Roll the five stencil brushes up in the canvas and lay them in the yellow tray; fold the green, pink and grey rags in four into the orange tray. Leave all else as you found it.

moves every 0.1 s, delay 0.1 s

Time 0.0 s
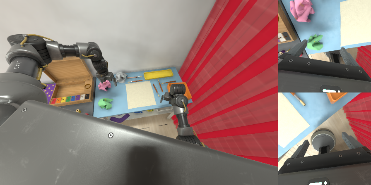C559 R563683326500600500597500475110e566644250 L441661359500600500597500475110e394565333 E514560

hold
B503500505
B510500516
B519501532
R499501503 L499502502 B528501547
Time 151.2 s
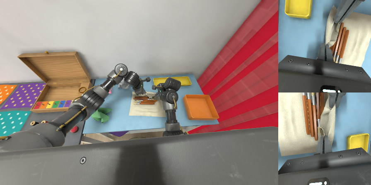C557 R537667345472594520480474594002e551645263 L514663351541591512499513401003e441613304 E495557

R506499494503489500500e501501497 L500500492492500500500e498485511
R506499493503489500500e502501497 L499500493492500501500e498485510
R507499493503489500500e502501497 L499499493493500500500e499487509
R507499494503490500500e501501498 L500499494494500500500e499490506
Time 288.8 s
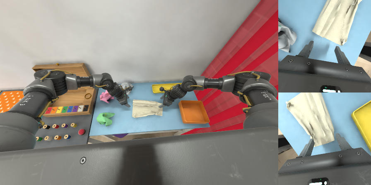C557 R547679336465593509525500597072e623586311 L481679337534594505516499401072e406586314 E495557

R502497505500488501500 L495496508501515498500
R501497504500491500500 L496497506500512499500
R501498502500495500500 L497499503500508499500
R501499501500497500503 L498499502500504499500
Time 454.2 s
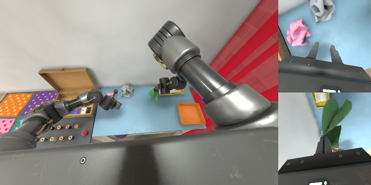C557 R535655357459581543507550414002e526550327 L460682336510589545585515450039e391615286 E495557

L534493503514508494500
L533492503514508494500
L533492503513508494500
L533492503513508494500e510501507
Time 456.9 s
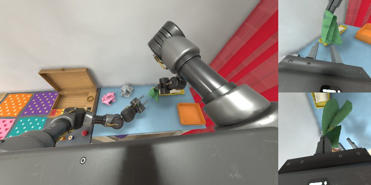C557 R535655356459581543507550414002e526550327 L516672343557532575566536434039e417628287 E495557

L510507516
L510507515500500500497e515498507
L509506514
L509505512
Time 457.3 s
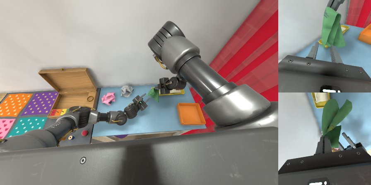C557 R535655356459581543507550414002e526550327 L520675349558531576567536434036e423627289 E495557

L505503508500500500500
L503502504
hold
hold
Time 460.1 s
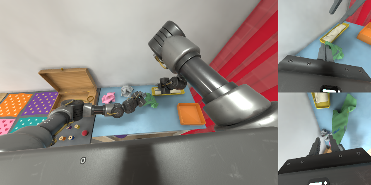C557 R537655356460581543507550414030e527550327 L517667350556544570563532430002e416620295 E495557

R526489496501502497500 L490488496495502503500
R530488496500503496500 L487485496493502504500
R532489497500503496500 L484483495491502504500
R534491498500503495500e521491507 L481481495490502505500
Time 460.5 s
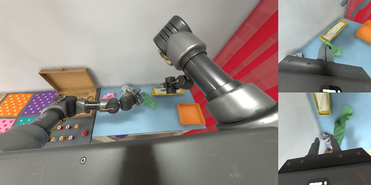C557 R548650355466583545507550414035e531547329 L512662349555552565561529426002e409614298 E495557

R534495499500502495500e522494507 L479480495490503506500
R535498500499502496503 L479480494489503506500
R535501500499502496500 L479480494489503506500e489463518
R536503501499503496500 L478479495489503507500
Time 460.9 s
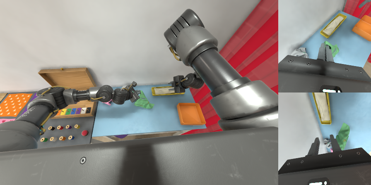C557 R562648354473585546507549413038e540544332 L503653346553564555556522420002e401603303 E495557

R535503501499503495500 L478479494488503507500
R534503501499502495500 L477480494488502507500
R530502500499502496500 L477480493488502507500
R526502500500502497500 L477479493488503507500
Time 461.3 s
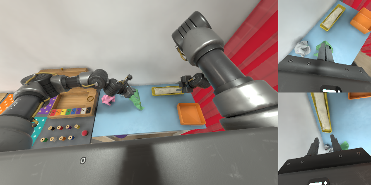C557 R577649355480587545507547412038e548546334 L494644344549577542551514415002e397587309 E495557

R517501501500501498500 L478479493488503507500
R509500500 L479479494489503506500
R503500500 L482483495491502505500
L486488496493502504500
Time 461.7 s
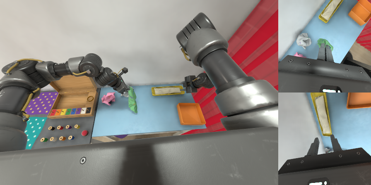C557 R583650355482587545507547412038e552547335 L485635341543586528547505412002e395573313 E495557

L491492497495501503500
L496496499
L500498499
hold
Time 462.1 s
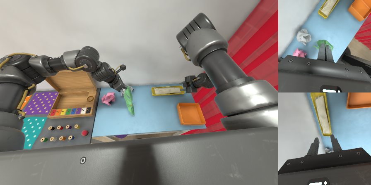C557 R583650355483587545507547412038e553547335 L482632340540589522546502411002e394567313 E495557

hold
hold
hold
L500500500
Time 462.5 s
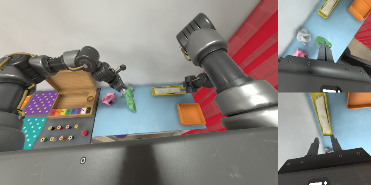C557 R583650355483587545507547412038e552547335 L482632340540589522546502411002e394567313 E495557

hold
hold
hold
hold
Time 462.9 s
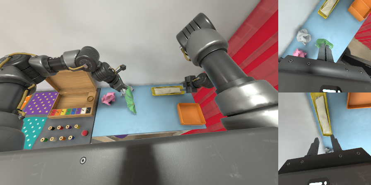C557 R583650355483587545507547412038e552547335 L482632340540589522546502411002e394567313 E495557

hold
hold
hold
hold
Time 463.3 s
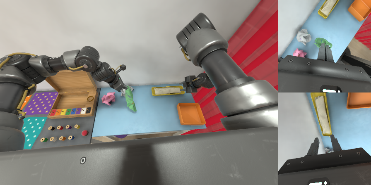C557 R583650355483587545507547412038e552547335 L482632340540589522546502411002e394567313 E495557

hold
hold
hold
hold
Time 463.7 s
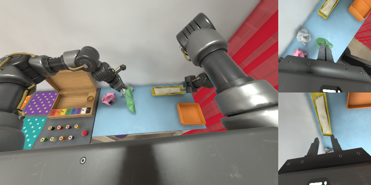C557 R583650355483587545507547412038e552547335 L482632340540589522546502411002e394567313 E495557

hold
hold
hold
hold
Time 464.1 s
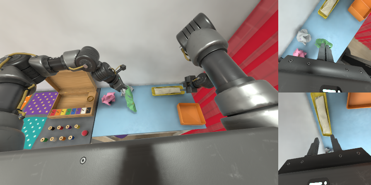C557 R583650355483587545507547412038e552547335 L482632340540589522546502411002e394567313 E495557

hold
hold
hold
hold
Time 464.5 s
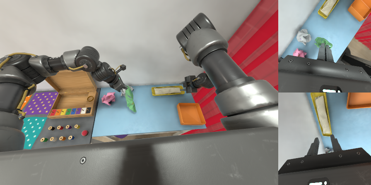C557 R583650355483587545507547412038e552547335 L482632340540589522546502411002e394567313 E495557

hold
hold
hold
hold
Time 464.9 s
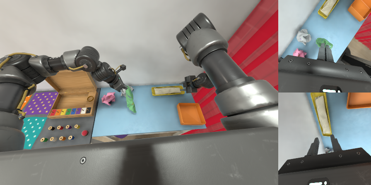C557 R583650355483587545507547412038e552547335 L482632340540589522546502411002e394567313 E495557

hold
hold
hold
hold
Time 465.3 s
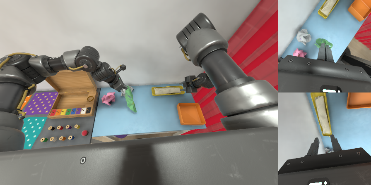C557 R583650355483587545507547412038e552547335 L482632340540589522546502411002e394567313 E495557

hold
hold
hold
hold
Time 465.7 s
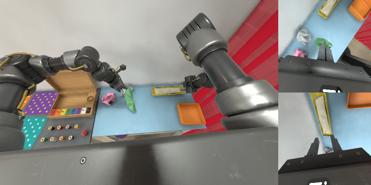C557 R583650355483587545507547412038e552547335 L482632340540589522546502411002e394567313 E495557

hold
hold
hold
hold
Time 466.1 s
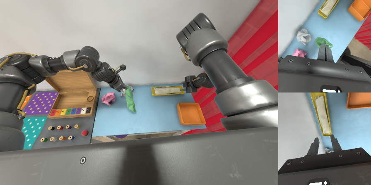C557 R583650355483587545507547412038e552547335 L482632340540589522546502411002e394567313 E495557

hold
hold
hold
hold
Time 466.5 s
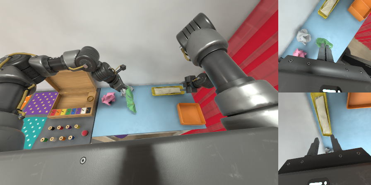C557 R583650355483587545507547412038e552547335 L482632340540589522546502411002e394567313 E495557

hold
hold
hold
hold
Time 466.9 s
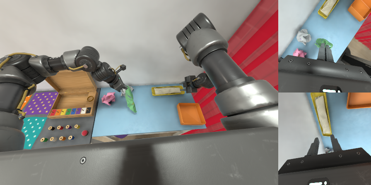C557 R583650355483587545507547412038e552547335 L482632340540589522546502411002e394567313 E495557

hold
hold
hold
hold
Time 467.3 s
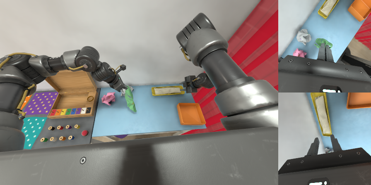C557 R583650355483587545507547412038e552547335 L482632340540589522546502411002e394567313 E495557

hold
R503502502501502500500
R508505505504505499500
R514509509507507498500e497521501 L500500500
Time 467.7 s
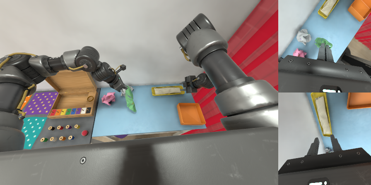C557 R584650356484587547505548412038e553547335 L482632340540589522546502411002e394567313 E495557

R519511513509509499500e495532501
R521513516512511500500e494541498
R520513517515512501500e492545496
R517513515517511503500e493551492
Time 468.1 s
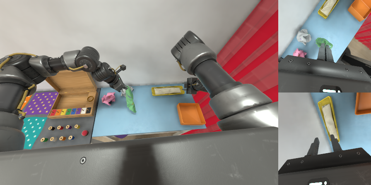C557 R592656362492579560494560420038e551560335 L482633340540589522546502411002e394567313 E495557

R513511513519509506500e493556490
R507509510520508508500e493555484
R500507506520506511500e492554482
R494505502518503513500e493550479
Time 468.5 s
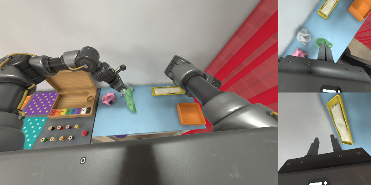C557 R596660367494560580478577440038e548581331 L482633340540589522546502411002e394567313 E495557

R491504498516501514500e494545478
R489503495514500514500
R488503493511499514500
R490502494508499511500
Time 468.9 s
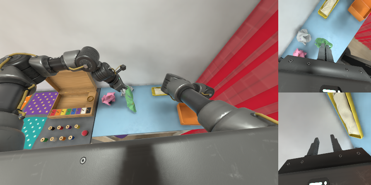C557 R592662366485540590461582457038e546600322 L482633340540589522546502411002e394567313 E495557

R493501495505499507500
R497500497503500504500
R499500499
hold
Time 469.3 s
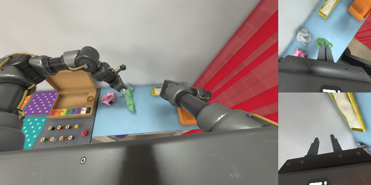C557 R590662364480533592454580462038e545607318 L482633340540589522546502411002e394567313 E495557

hold
hold
hold
hold
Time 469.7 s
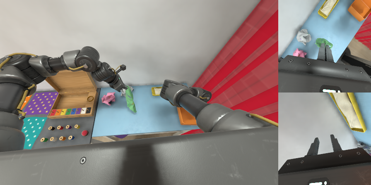C557 R590662364480533592454580462038e545607318 L482633340540589522546502411002e394567313 E495557

hold
hold
hold
hold
hold
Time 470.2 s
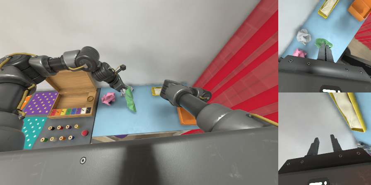C557 R590662364480533592454580462038e545607318 L482633340540589522546502411002e394567313 E495557

hold
hold
hold
hold
